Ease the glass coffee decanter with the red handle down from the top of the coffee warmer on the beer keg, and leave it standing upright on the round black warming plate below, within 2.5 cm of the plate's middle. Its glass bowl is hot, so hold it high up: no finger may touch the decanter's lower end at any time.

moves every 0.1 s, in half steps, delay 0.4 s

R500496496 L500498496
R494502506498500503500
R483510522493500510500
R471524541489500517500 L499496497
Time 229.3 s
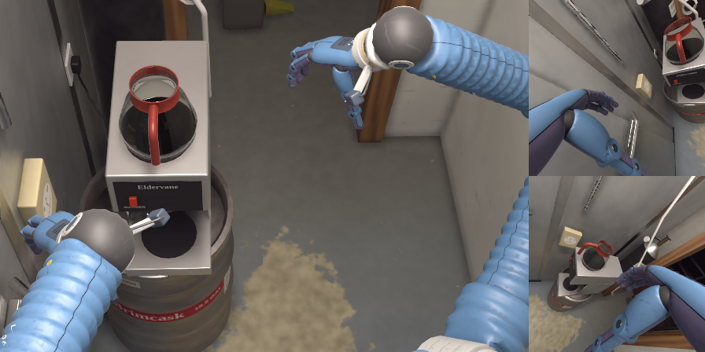C555 R535750462500600500427500568116t515473639i523611642m506611642r489611637e653765462 L440756385500600500573500432116t515527639i523389642m506389642r489389637e434677249

R460534558485500524500
R455540569480498527500
R454542575479498529500
R456542576479500529500
R457542574479500529500
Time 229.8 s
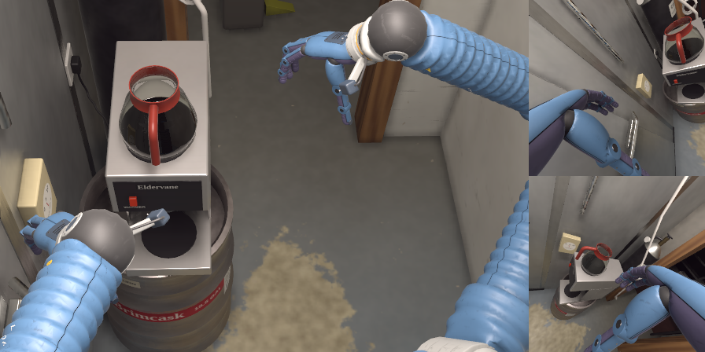C555 R528755470489599492427497568116t515473639i523611642m506611642r489612637e655769462 L440756385500600500573500432116t515527639i523389642m506389642r489389637e434677249

R459540571478500531500
R460540569478500531500
R461540568479502529500
R460538565479502529500e496510502
R459536559477502528500e491506506
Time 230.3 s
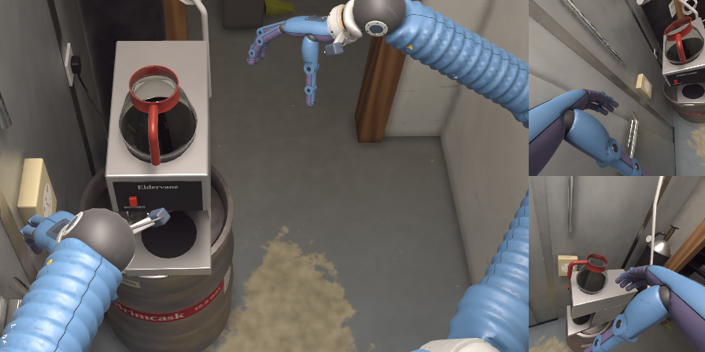C555 R515766490464589471427493568116t515473639i523611642m506611642r489612637e657777461 L440756385500600500573500432116t515527639i523389642m506389642r489389637e434677249

R460534555477500528500e486508510
R461534549477502528500e480508513
R461530542477502528500
R462526533475502527500
R461526527475502527500
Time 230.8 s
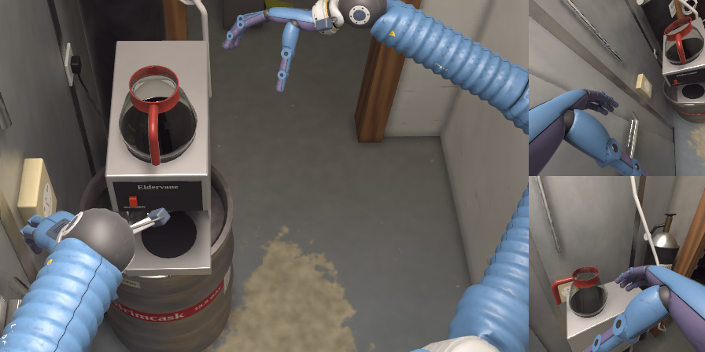C555 R504775505445571456429489570116t515473639i523611642m506611642r489612637e656779462 L440756386500600500573500432116t515527639i523389642m506389642r489389637e434677249

R461524520475504527500
R460522510474504526500
R466514502479504522500
R476508496485502516500
R481504493488502511500e487526506
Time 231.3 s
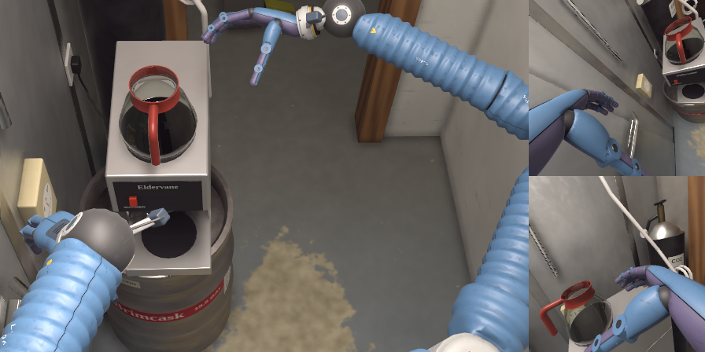C555 R492784516429541443434488574116t515473639i523611642m506611642r489612637e649782467 L440756385500600500573500432116t515527639i523389642m506389642r489389637e434677249

R482504491489502510500e486534507
R484504492490502512500e487542506
R484502492489502514500e488550504
R483502489487504513500e489552502
R483506486485504512500e486552503
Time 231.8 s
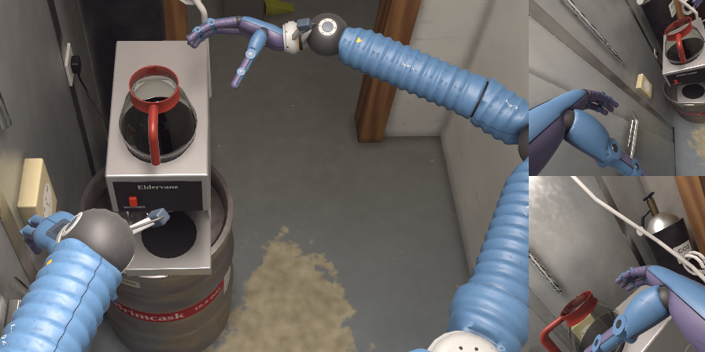C555 R484786516423521440437490577116t515473639i523611642m506611642r489612637e645788469 L440756385500600500573500432116t515527639i523389642m506389642r489389637e434677249

R483502486487502513500e486546503
R484498487490502512500e487542501
R491498492493502507500e490532501
hold
hold
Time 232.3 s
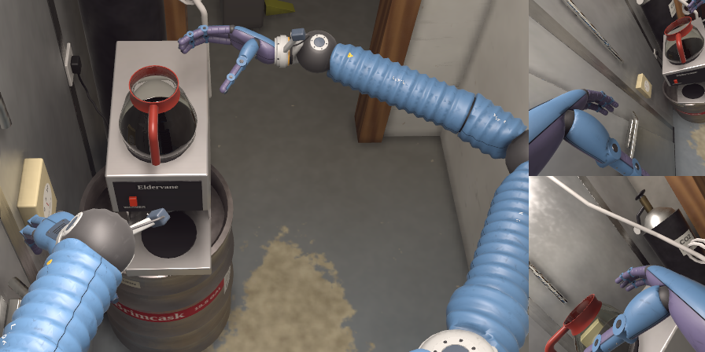C555 R480787514420505440440492580116t515473639i523611642m506611642r489612637e643800469 L440756386500600500573500432116t515527639i523389642m506389642r489389637e434677249

hold
hold
hold
R499494494
R500492493
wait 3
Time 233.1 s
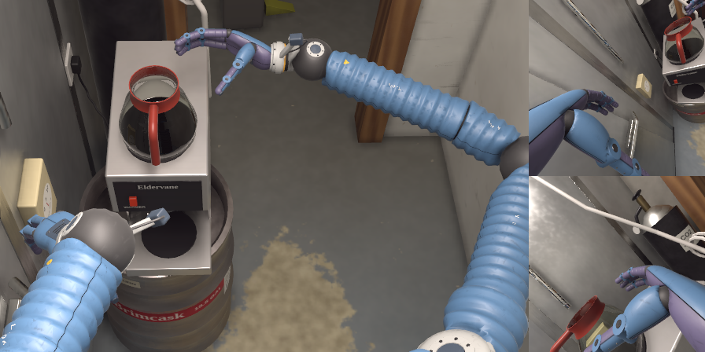C555 R479787513419500441441493580116t515473639i523611642m506611642r489612637e642804469 L440756385500600500573500432116t515527639i523389642m506389642r489389637e434677249

R486496489
R472496477e478522508
R460496467e470532509
R451496461t500502501i500498500m500498500r500498500e465532510
R448492459t500503501m500499500e462530511
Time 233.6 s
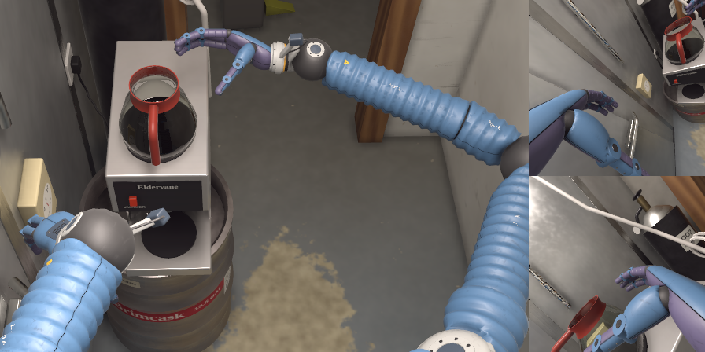C555 R478787513419500441441493580116t515473639i523611642m506611642r489612637e642804469 L440756385500600500573500432116t515527639i523389642m506389642r489389637e434677249

R448496459t500509503i500494501m500497500r500496500e462528511
R450498460t500501500i500498500r500498500e464516512
R456494462t500501501m500499500r500498500e469502511
R466494471e476500508
R477496480m500499500
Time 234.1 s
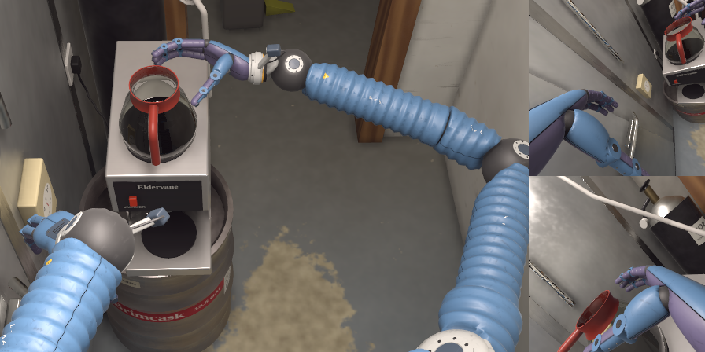C555 R466787504419500441441493580116t515476640i523609642m506610642r489610637e635809471 L440756385500600500573500432116t515527639i523389642m506389642r489389637e434677249

R487496487t500499500i500499500m500498500r500499500
Rt500499500
hold
hold
R500496496t500503501i500499500m500498500r500498500
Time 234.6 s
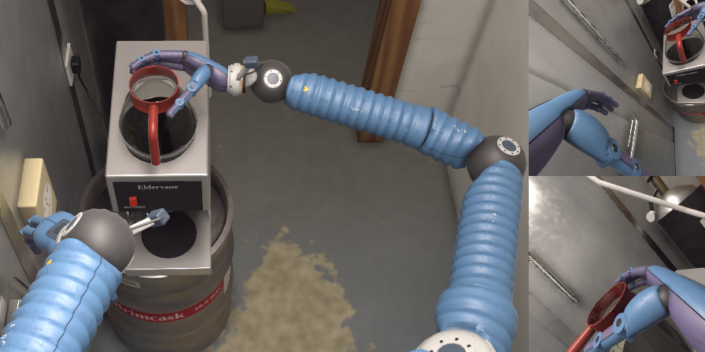C555 R457787497419500441441493580114t515478641i523607642m506607642r490607637e628810474 L440756385500600500573500432116t515527639i523389642m506389642r489389637e434676249

Rt500506501i500495500m500495500r500495500
Rt500509501i500492500m500492500r500491500
Rt500508503i500490500m500490500r500490500
Rt500510500i500489500m500489500r500489500
Rt500509499i500489500m500489500r500501500
Rt500505498i500495500m500495500
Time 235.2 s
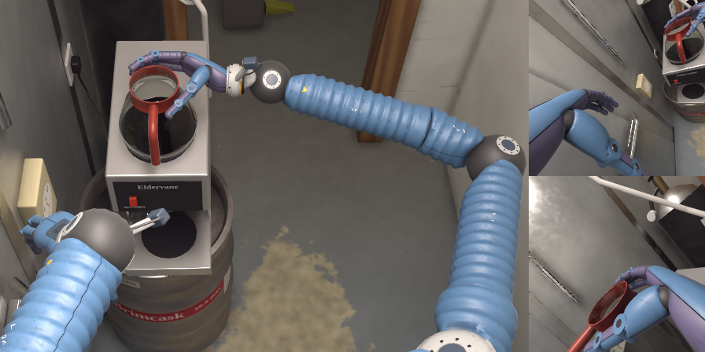C555 R457787497419500441441493580106t515482642i523603642m506603642r490603637e628810474 L440756385500600500573500432116t515527639i523389642m506389642r489389637e434676249

Rt499498501i500499500m500495500r500504500
Rt500507503i500493500m500498500r500498500
Rt501523501i499485499m500494499r500496500
Rt503542500i499478498m500492498r500495500
R499492497t504543503m500489498r500495500
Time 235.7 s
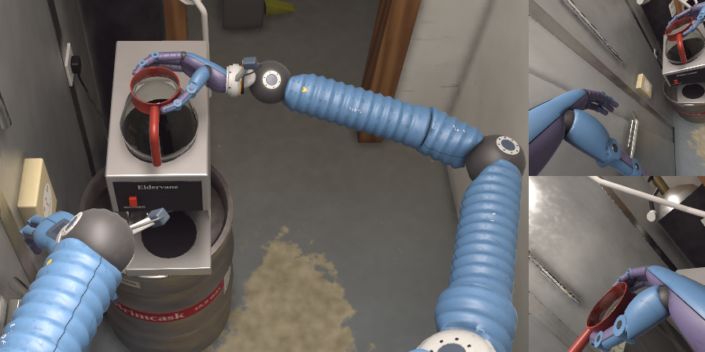C555 R457787497419500441441493580082t515493642i523591642m506589642r490599637e628810474 L440756385500600500573500432116t515527639i523389642m506389642r489389637e434676249

R499488497t503537504i499469498m500483498r500492501
R500482496i499468497m500481497
R500476496t503526498r500491501
R500470496t505529499m500490498r500492500
R500470496t508531500i499480498m500492499
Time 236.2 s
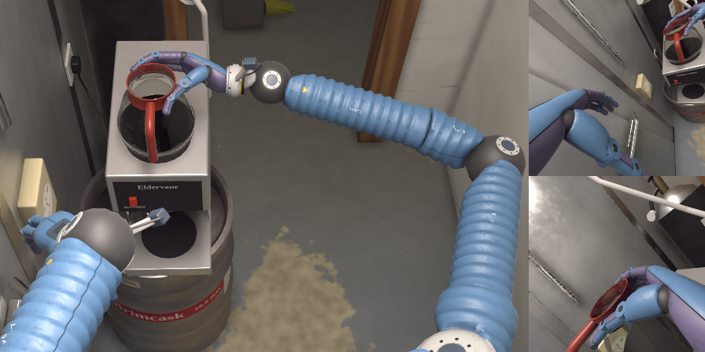C555 R457787497419500441441493580082t514498646i523596642m506593642r490603637e628810474 L440756386500600500573500432116t515527639i523389642m506389642r489389637e434676249

R500476496
hold
Rr499494500
hold
hold
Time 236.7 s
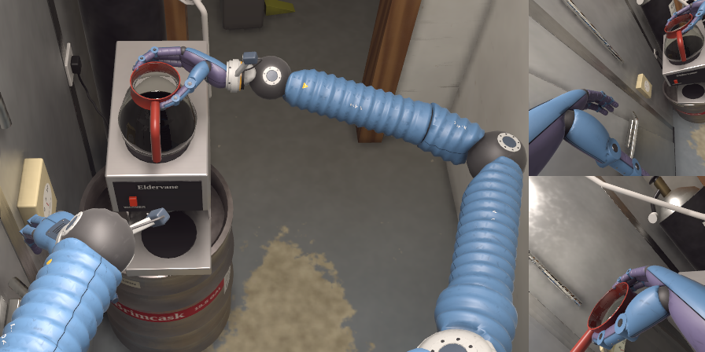C555 R457783497419500441441493580077t512495643i522588642m506586641r490595638e628807475 L440756385500600500573500432116t515527639i523389642m506389642r489389637e434676249

R500492493500502500500
R501492487
R502490475500502500500t505532505i500479498m500492499
R501490465
R501488458500504500500t505534503i500477497r500495499
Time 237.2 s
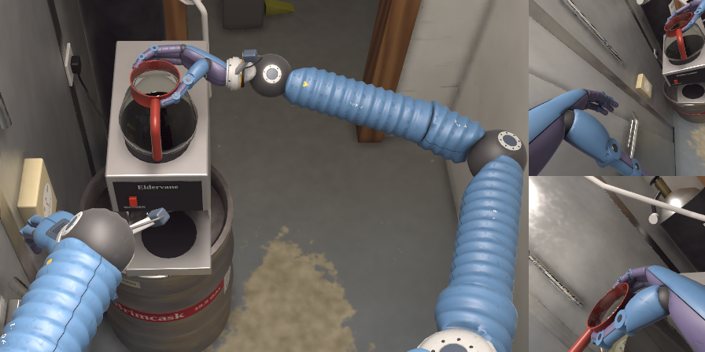C555 R457782497419500441441493580077t514495643i522588642m506585641r489594638e628806475 L440756386500600500573500432116t515527639i523389642m506389642r489389637e434676249

R499490457501504498500t504539504r500496500
R499488454501504498500
R499488457500504500500
R501490462500504500500t502539504r500495500
R498492466m500485497r500494500
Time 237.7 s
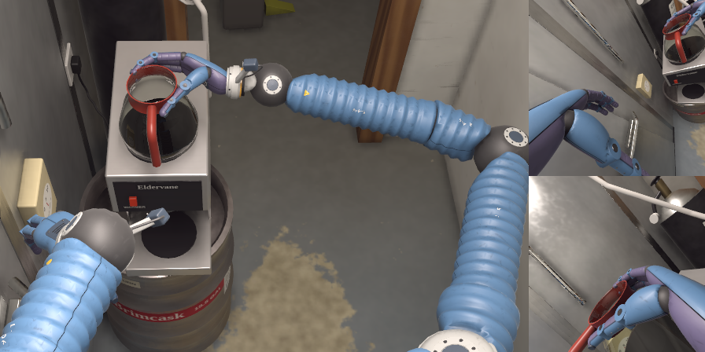C555 R457781491418500443443493582090t515487642i521594643m505590643r489599638e631802474 L440756385500600500573500432116t515527639i523389642m506389642r489389637e434676249

R500488467501502498500
R500490467501504498500t503531502i500471497m500485498r500493500e503460499
R502488468500504500500e501470498 Le501500510
R500492467t505533502i500473497r499493500
R499490457500504500500
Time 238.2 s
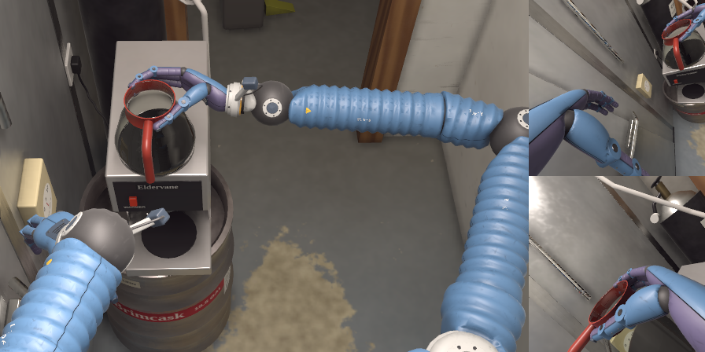C555 R456781481416500446446493584080t514497646i522593642m505590642r489599638e634784474 L440756385500600500573500432116t515527639i523389642m506389642r489389637e434676249

R498496432501510498500e497462498
R499498413503514499500i501474497m500488498r500494500
R499514406501518498500r500494500
R499528406500520500500
R499550416500524500500r499494500
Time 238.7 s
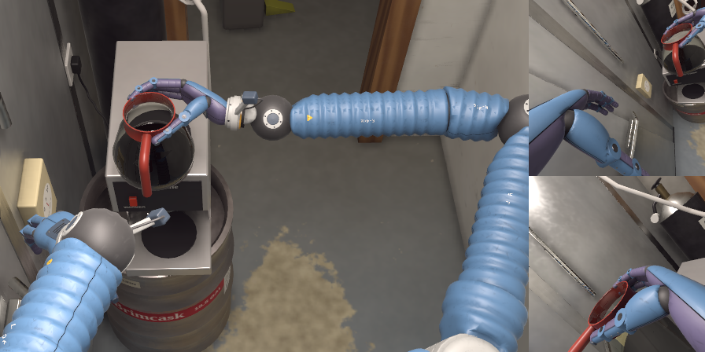C555 R456780472414499449450493586086t513490644i522593642m505589642r489599637e634774473 L440756386500600500573500432116t515527639i523389642m506389642r489389637e434676249

R499564432500526500500
R499580450500526500500t504532502i500471496m500485497r499492501
R499590461500524500500
R500598474500526500500e418532523
R500602481500526500500e414540523 Le500498507
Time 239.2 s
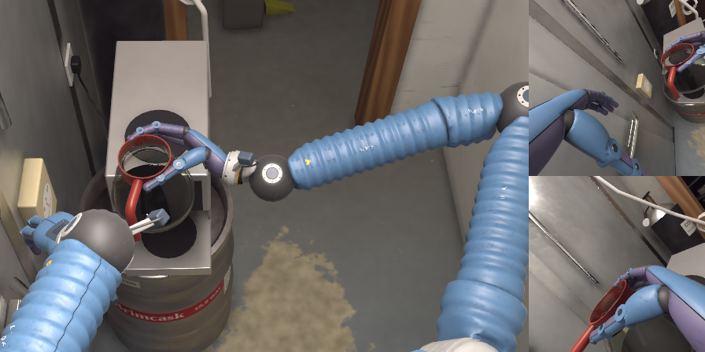C555 R456790450405500468468493594081t514496646i522594642m505590642r489600637e626770476 L440756385500600500573500432116t515527639i523389642m506389642r489389637e434677249

R500604486500526500500e412550519
R499606490501526498500e408558514
R498604492501528498500e407564511
R498604492500528500500i500474497m500488498r499495500e410576506
R499604494499526502500i501474497m500488498r499496500e413580498
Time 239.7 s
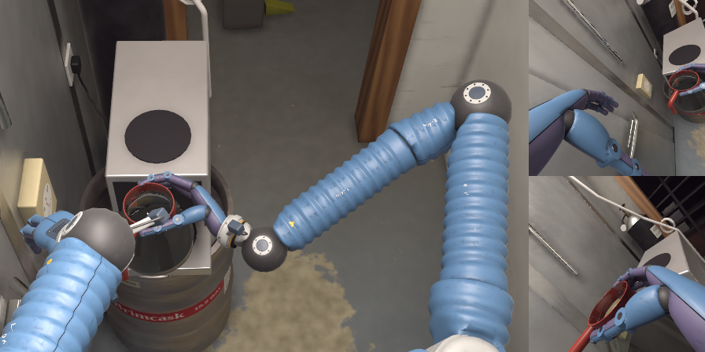C555 R456814444401500489489493599081t514494645i522592642m506589642r489598638e610777481 L440756386500600500573500432116t515527639i523389642m506389642r489389637e434676249

R499604494500526500500e416580493
R499602502500528500500e422582488
R497598508500528500500t503535504i500470497m500484498e434586484
R497592519500526500500t503531502r499493500e458590480
R498584532500526500500
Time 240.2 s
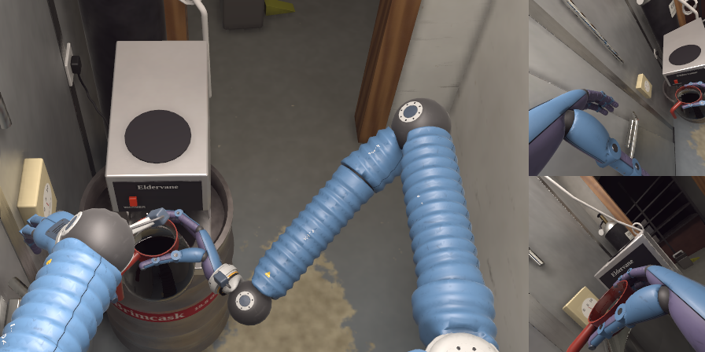C555 R455847444401500516516493598089t515490643i522596642m506592642r489601638e582800483 L440756385500600500573500432116t515527639i523389642m506389642r489389637e435676249

R498568547501526498500
R497554556501526498500t505533502r499493500
R497536567500526500500
R498522573498524499500
R498508577498522499500
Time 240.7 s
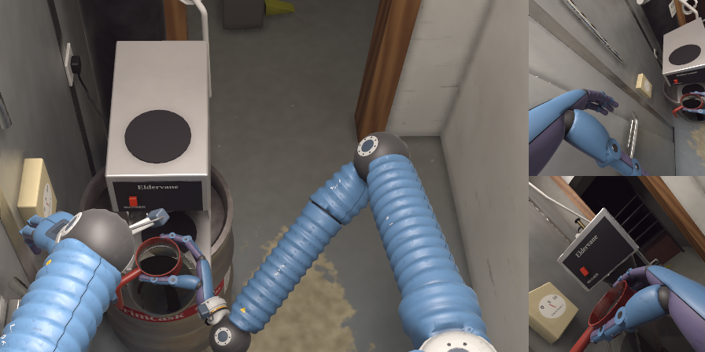C555 R455873451409500540540493591081t513494645i522593643m506589642r489599637e571821478 L440756386500600500573500432116t515527639i523389642m506389642r489389637e435676249

R499500575500518500500t505540505i501474497m500488498r499495500
R498494573500516500500
R498492565501514498500
R498492558501510498500i501470497m499485498
R499492554500506500500m499485498r499492501
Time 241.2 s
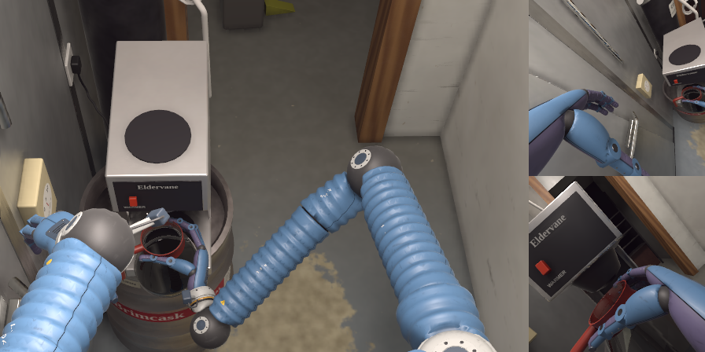C555 R455882470419500558558493581090t514487642i522594643m505590643r489600637e570825477 L440756386500600500573500432116t515527639i523389642m506389642r489389637e435676249

R500494545
R501498536498502499500
R498500525
R498500518e493498500
R499502509e491500499
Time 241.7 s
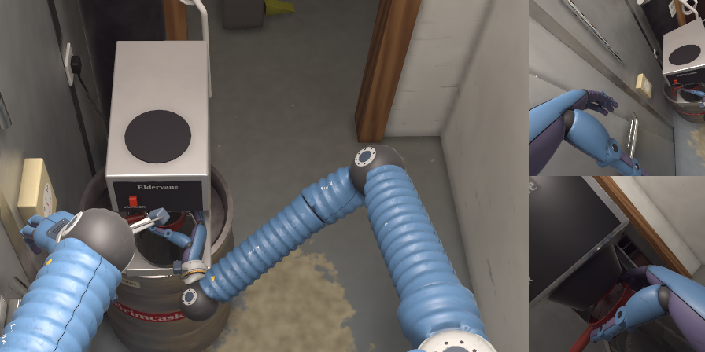C555 R455882488425500566566493575081t515495645i522593643m505589642r489599637e572824477 L440756386500600500573500432116t515527639i523389642m506389642r489389637e435676249

R501502503
R502500501t503539504i500474497m500488498r500496500
R501500498
R501498498
R499498497t503535504i500470497m500484497
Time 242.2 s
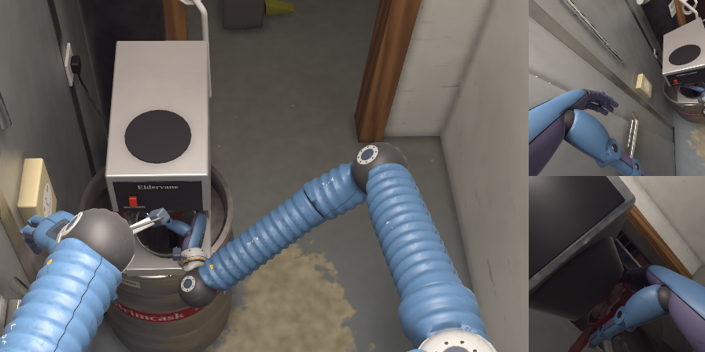C555 R455885495426500567567493574089t514488643i522594643m505590643r489599638e572824478 L440756386500600500573500432116t515527639i523389642m506389642r489389637e435676249

Rr499493500
hold
hold
R501494498500500500500
Rt504538504i500474497m499487498r499495500
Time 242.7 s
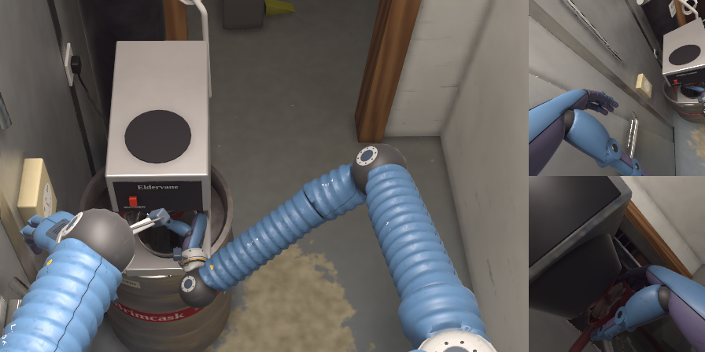C555 R455886496426500567567493574080t514496645i523593643m506589643r490599638e572824477 L440756385500600500573500432116t515527639i523389642m506389642r489389637e435676249

hold
hold
R499496497t501523503i500481499m499490498r499496500
Rt499501500i500494501m500497500r500498500
Rt499493498i500499500m500499500r500499500
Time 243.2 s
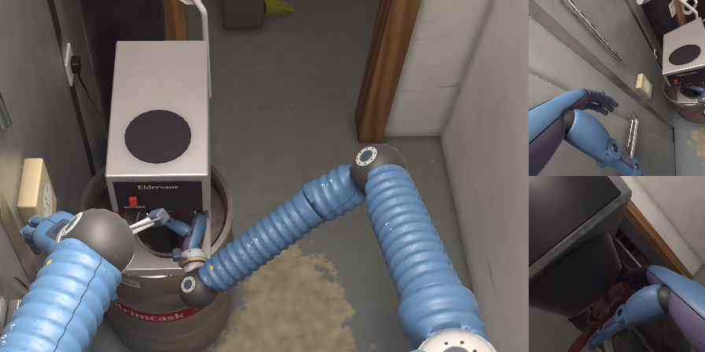C555 R455886496426500567567492574088t515489643i523595643m506591643r489600638e572824478 L440756386500600500573500432116t515527639i523389642m506389642r489389637e435676249

Rt500492497i500502500m500502500r500502500
Rt500495497i500503500m500503500
Ri500502500r500502500
Rt501498499i500504500m500504500r500504500
Rt501496497i500504500m500504500r500505500
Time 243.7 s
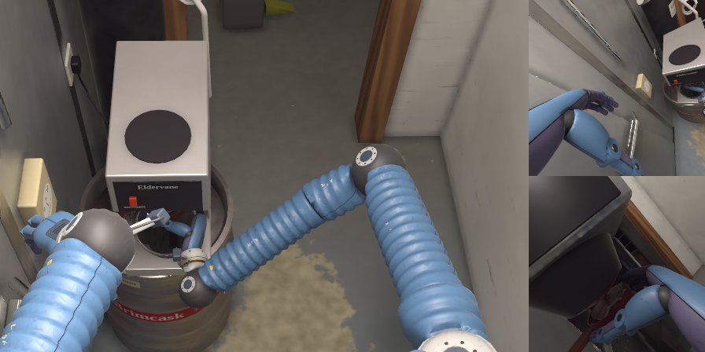C555 R455886496426500567567493574088t514489644i522594643m506590643r489599638e572824477 L440756385500600500573500432116t515527639i523389642m506389642r489389637e435676249

Rt500496498i500503500m500504500r500503500
Rm500504500r500500499
R504496493r500499500
R517494485t500497501i500503500m500505500r500503500
R529494474t500495500i500505500m500506500r500505500
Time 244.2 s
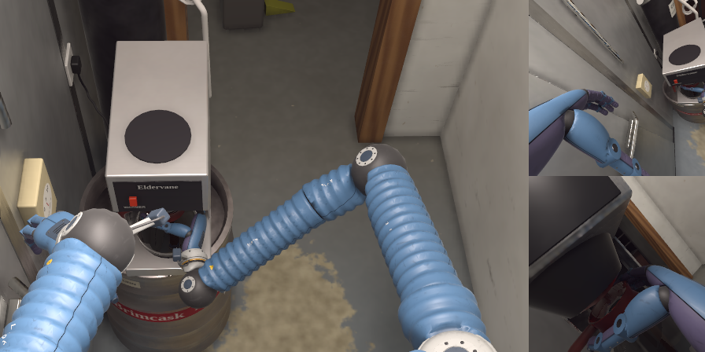C555 R455886496426500567567493574098t515484641i523600643m506596643r489605638e572824477 L440756385500600500573500432116t515527639i523389642m506389642r489389637e435676249

R537494465i500504499m500505499
R545492456r500501500
R559492445t501499500r500498500
R567492436r500497500
R567492436r500497500e533504500
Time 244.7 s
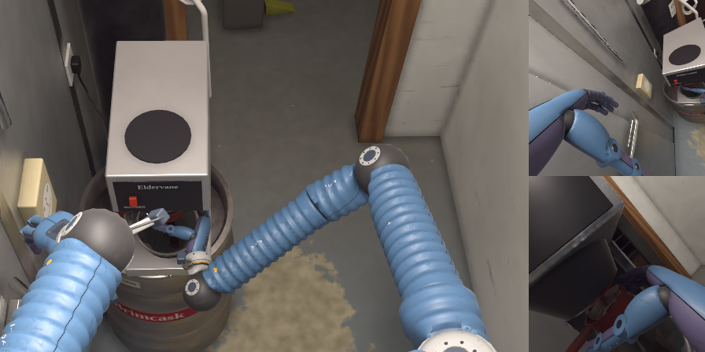C555 R459885492426500567567493574109t514479641i523604643m506603643r489609637e576824478 L440756385500600500573500432116t515527639i523389642m506389642r489389637e435676249

R561492442r500498500
R544494457e530518493
R527496472e533530490
R513494487e519520493
Re505510496
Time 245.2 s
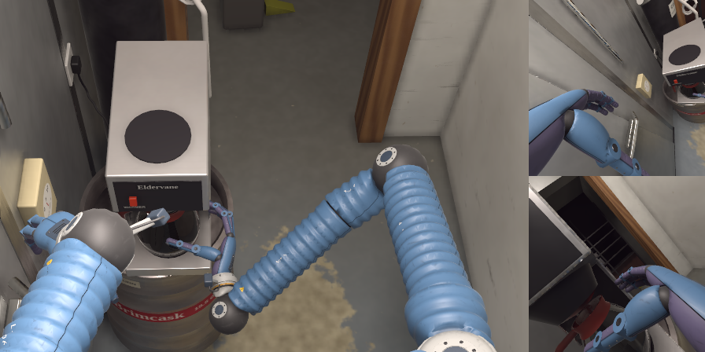C555 R474884478426501567567493574112t515478641i523605642m506605642r489607637e584825478 L441756385500600500573500432116t515527639i523389642m506389642r489389637e434676249

R499496497
R499498497
hold
hold
R501496498
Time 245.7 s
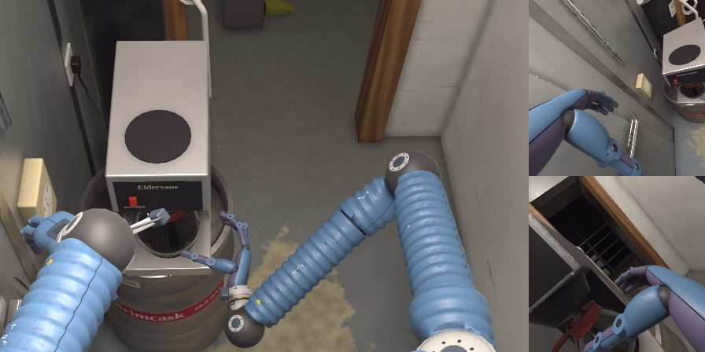C555 R481884472426500567567493574112t515478641i523605642m506605642r490606637e590828477 L440756386500600500573500432116t515527639i523389642m506389642r489389637e434676249

hold
hold
hold
hold
hold
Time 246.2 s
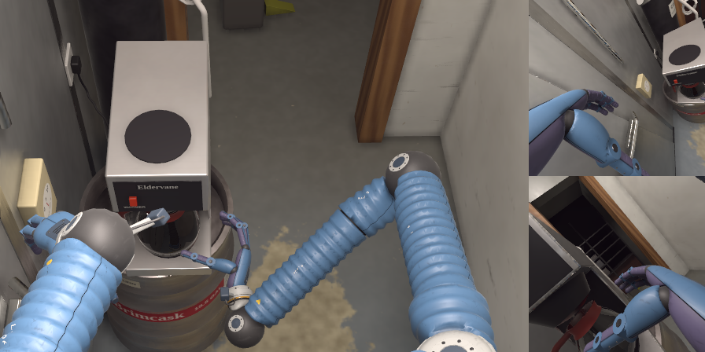C555 R481884472426500567567493574112t515478641i523605642m506605642r490606637e590829477 L440756385500600500573500432116t515527639i523389642m506389642r489389637e434676249

hold
hold
hold
hold
hold
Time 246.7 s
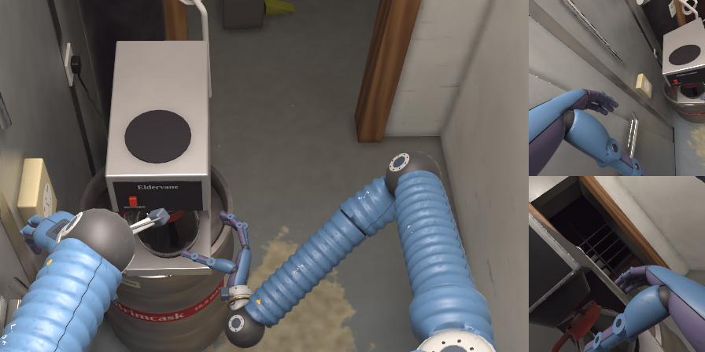C555 R481884472426500567567493574112t515478641i523605642m506605642r490606637e590829477 L440756385500600500573500432116t515527639i523389642m506389642r489389637e434676249

done
